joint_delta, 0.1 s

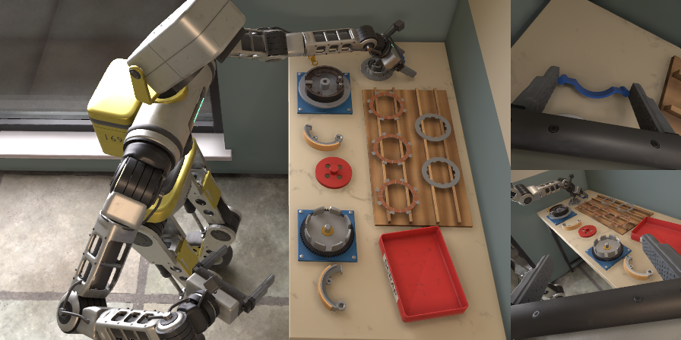R joints -25 49 53 120 -49 85 -57, 305 -312 311, 37 89 -28, 93 -36 7, 110. L joints 31 42 -2 48 -147 38 5, 570 626 30, 65 35 -67, 48 -88 0, 88. Torso joints 455. Base. Camera 483 -820 1435, -16 54 -82, 97 25 -2

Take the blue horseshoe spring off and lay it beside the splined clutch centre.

L497500501502500499501517 B500500500
